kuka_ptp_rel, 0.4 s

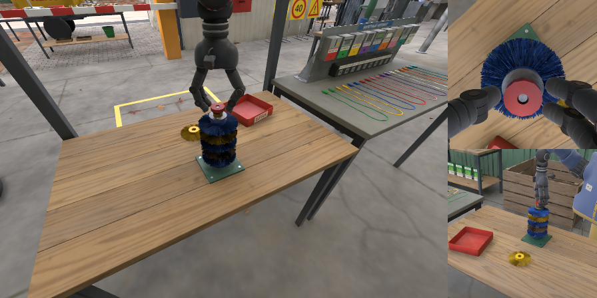R joints 135 21 -109 113 -72 37 106, 628 -6 266, 0 0 -100, 28 96 0, 48, tips 0 -35 176, 15 35 178, -15 34 178. Torso joints 464. Camera 138 -7 536, 73 -3 -68, -4 -100 0

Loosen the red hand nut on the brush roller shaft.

PTP_REL {A1 -1.86, A2 0.37, A3 2.47, A4 -0.27, A5 -2.76, A6 -0.75, A7 37.16}
GRIP(40.7)
SET_thumb({thumb_x 0.0, thumb_y 5.3, thumb_z 1.3})
SET_index({index_x 0.0, index_y -5.9, index_z -0.1})
SET_middle({middle_x 0.0, middle_y -6.8, middle_z 0.2})
